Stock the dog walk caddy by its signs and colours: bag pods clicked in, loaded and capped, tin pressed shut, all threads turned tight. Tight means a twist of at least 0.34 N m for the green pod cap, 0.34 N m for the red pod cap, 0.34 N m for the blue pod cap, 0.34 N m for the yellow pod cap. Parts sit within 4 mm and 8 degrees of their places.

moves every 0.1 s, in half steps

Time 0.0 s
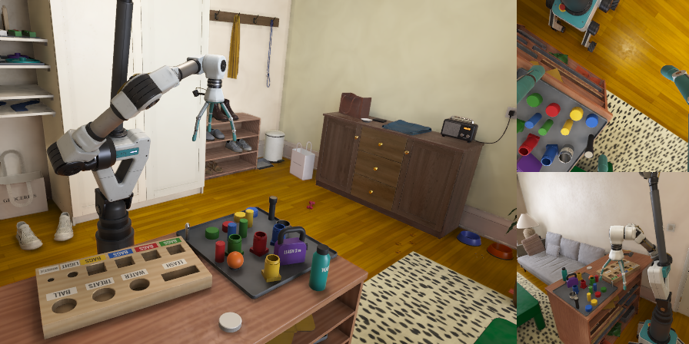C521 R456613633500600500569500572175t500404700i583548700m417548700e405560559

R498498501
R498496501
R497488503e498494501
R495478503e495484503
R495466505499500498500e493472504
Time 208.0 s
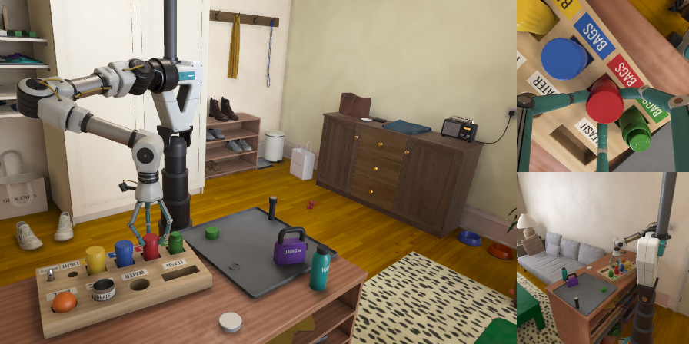C521 R424667506500600500570500572046t500473698i528516699m474514699e339564526

R500504508502658500500
R502504509502658500500
R502504509500658500500i474489492m525490493
R504504509500658500500
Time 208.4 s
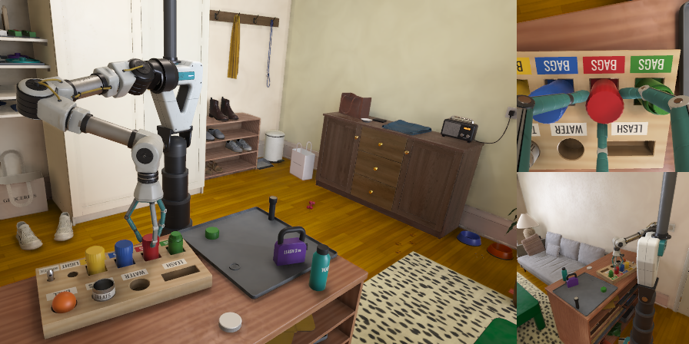C521 R424667506500600500600500493046t500473698i528516699m474514699e339565526

R504504507500658500500
R504504507500658500500
R505504505500658500500
R505504505500658500500
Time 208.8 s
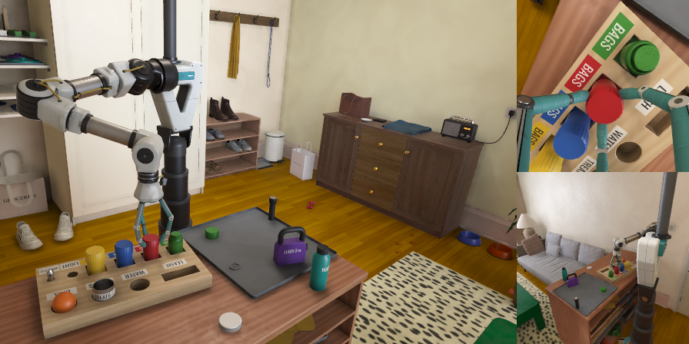C521 R424667507500600500558500419046t500473698i527516699m474514699e339565526

R505504503500658500500i475490493m526491493
R505502503500658500500
R506504501500660500500e500494498
R504504501500660500500
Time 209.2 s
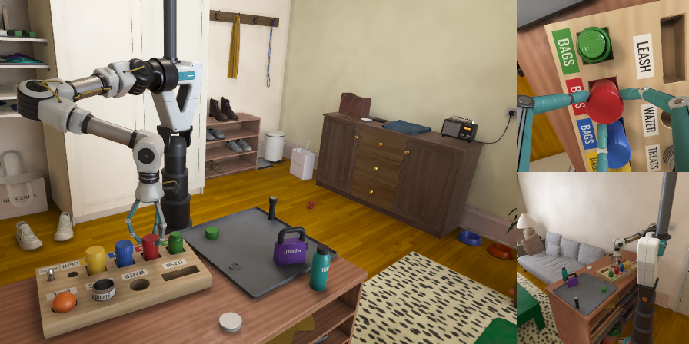C521 R424667507500600500476500403046t500473698i527516699m474514699e340566526

R504502501500656500500
R502504500500638500500m527492493
R502504500500616500500
R500502500500576500500
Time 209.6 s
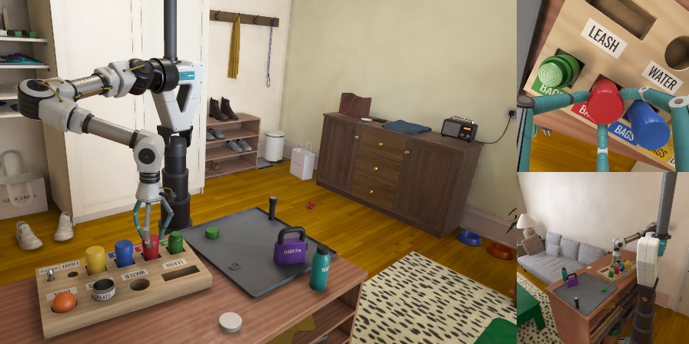C521 R425667507500600500414500449046t500474698i527517699m474515699e340565525

R500502500500542500500
hold
hold
hold
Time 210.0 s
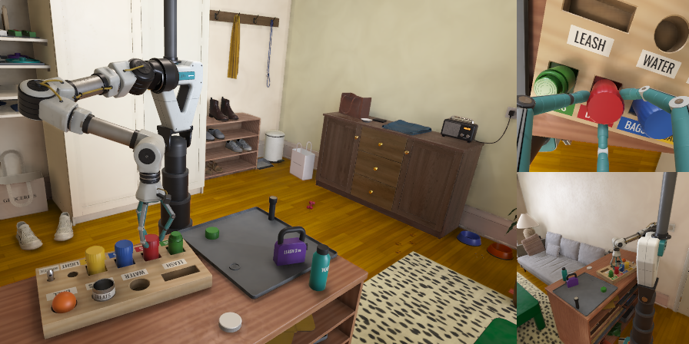C521 R425667507500600501406500465046t500474698i527517699m474515699e340565525

hold
R498500500t500507498i487494497m514496497
R498498500t500499500i500500501m500500501
R498496500i501500500m499500500
R500494502500496500500t500499500i501501500m499501500
R500492502498472500500t500499500i501501500m499501500
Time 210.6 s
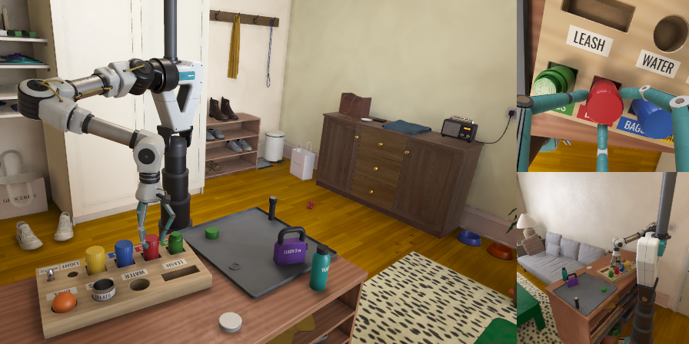C521 R425667507500600501406500465050t500471698i529517699m471516700e340565525

R499490504498440500500t500498500i502502500m499502500
R499490504500404500500t500497500m498502500
R499490506500374500500t500498500i501500500
R499492504500358500500t500497501
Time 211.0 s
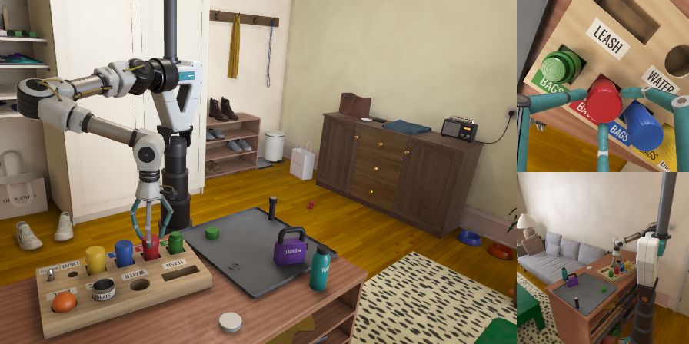C521 R425666507500600500430500428056t500468699i530519699m470518700e340565526

R499494504500350498500t500497501
R499496504500348498500
R499498504500346500500
R500498502500346500500t500499500
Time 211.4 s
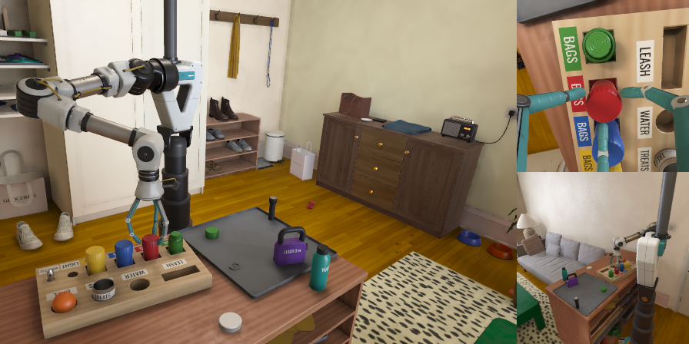C521 R425666507500600500507500400058t500465699i530518699m469518700e339564526

R500498502500344500500
R498500501500346500500
R498502501500348500500t500503500i498498500m503498500
R498504501500364500500t500505500i496497500m505497500
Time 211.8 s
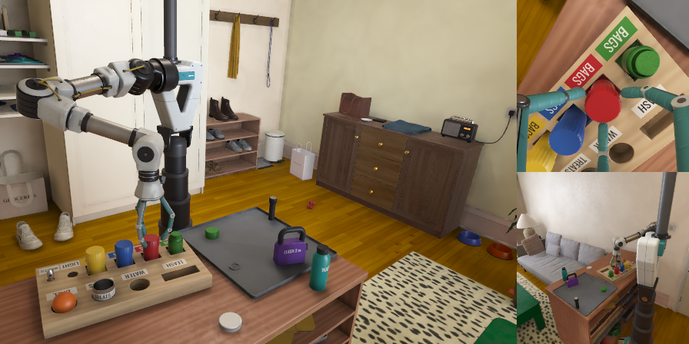C521 R424666507500600500573500432058t500465699i530518699m469518700e339565526

R500504502500388500500t500505500i496497500m505497500
R500502502500426500500t500505500i496497500m505497500
Rt500501500i498499500m503499499
R499500504t500510497i487492496m515493496
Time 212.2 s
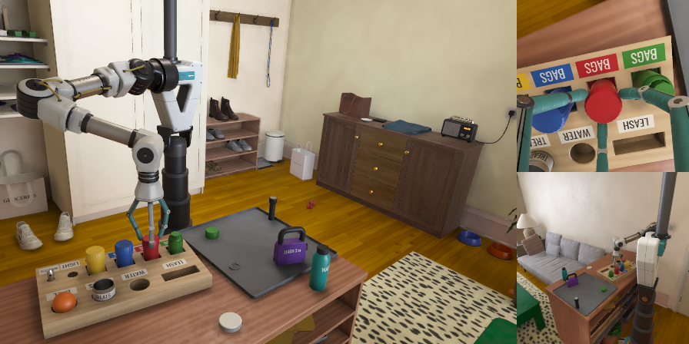C521 R424667507500600501599500486050t500469700i527516700m472515700e339565526

R501502504500500500500t500520494i475485492m526487491
R501504504500526500500t500525492i468481488m534482488
R501506504500558500500
R501506504500596500500m533482488
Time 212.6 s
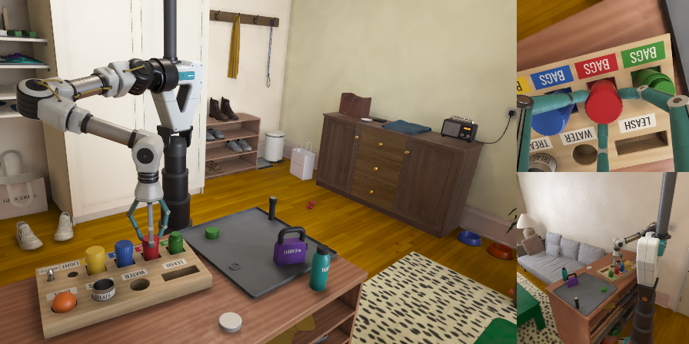C521 R424667507500600500597500476046t500472698i527514699m474515699e339565526

R503506505500622500500i467484488
R503504505500624500500
R503504505500610500500
R501504504500574500500
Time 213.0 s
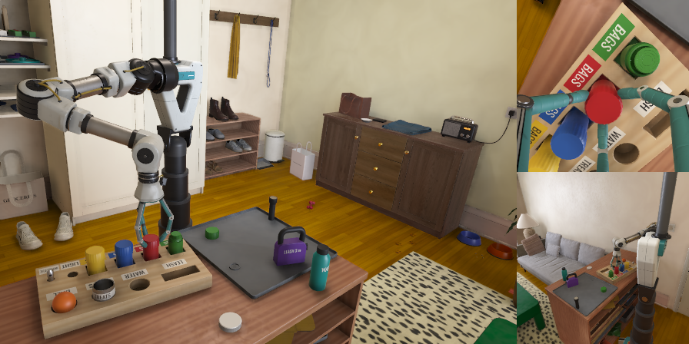C521 R424667507500600500564500423046t500472698i526514699m474515699e339565526

hold
hold
Ri467485488
hold
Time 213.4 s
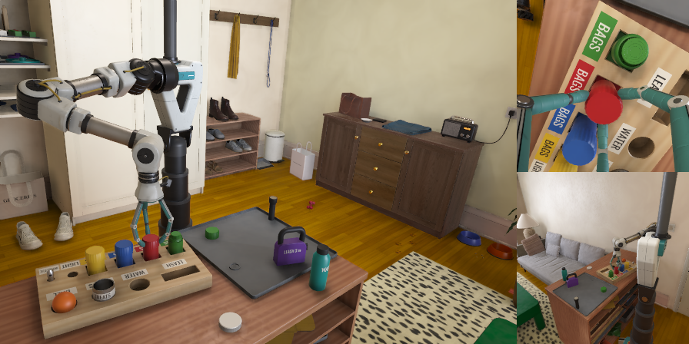C521 R424667507500600500550500413046t500472698i526515699m474515699e339565526

hold
R501506502500520500500
R503508503500540500500
R503508503500556500500e505498497
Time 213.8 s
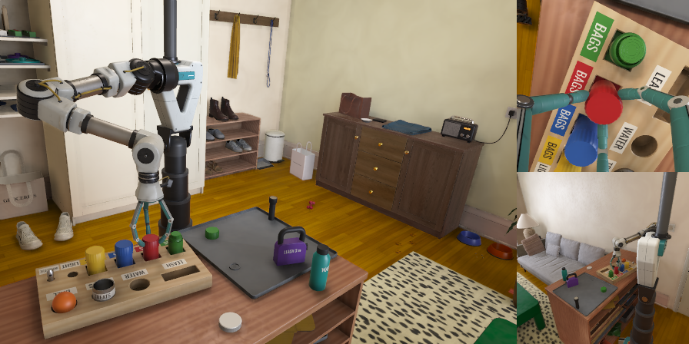C521 R424667507500600500543500410046t500472698i526515699m473515699e339566526

R501508502502562500500
R501508502502564500500
R501508502502564500500t500522494i468485489m534483488
R501508502500564500500
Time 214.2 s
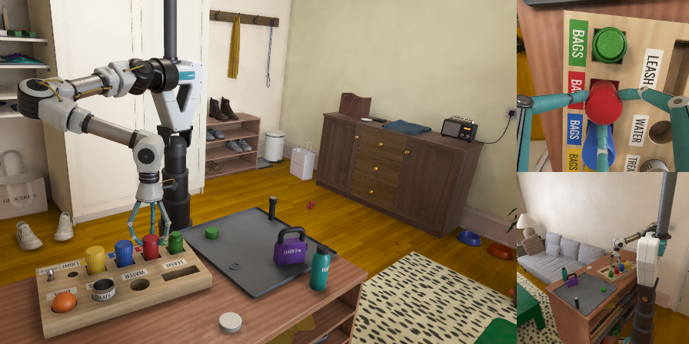C521 R425667507500600500510500401046t500473698i526515699m473515699e340565525

R501508502500564500500
R501508502500564500500
R501508502500564500500
R501508502500566500500i466488489m531480488
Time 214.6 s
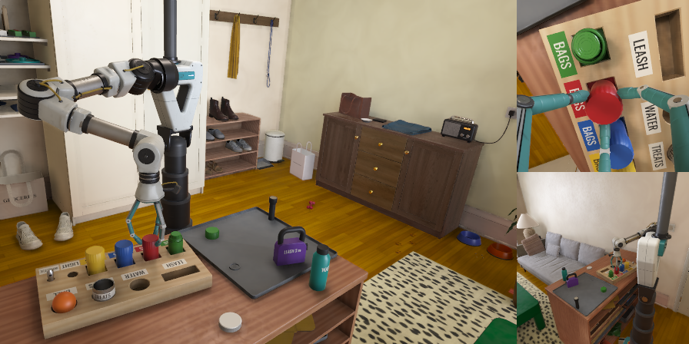C521 R425668507500600500476500403045t500473698i527513698m476518699e340565525

R501506502500566500500i465490489m530478488
R501506502502566500500i463492489m528475489
R501506502502564499500i462495489m526473489
R501506502502552499500i461497488m524470488
